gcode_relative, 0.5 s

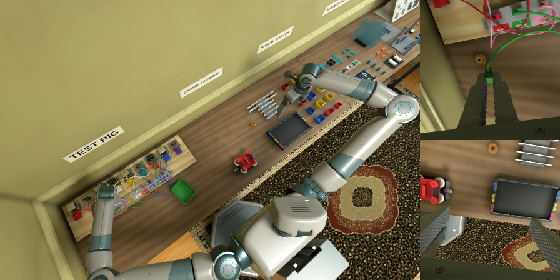R 438 -459 403, 0 0 -100, 0 -100 0, 128. L 556 616 184, -9 46 -88, -11 -89 -45, 11. Base. Camera 193 223 1353, 32 -24 -92, -58 -81 0

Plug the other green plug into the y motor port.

T1 G91 G1 X0.4 Y0.2 Z-0.1
T2 G91 G1 X16.5 Y-1.3 Z-4.4 A2.3 B-5.0 C10.7 S0.0
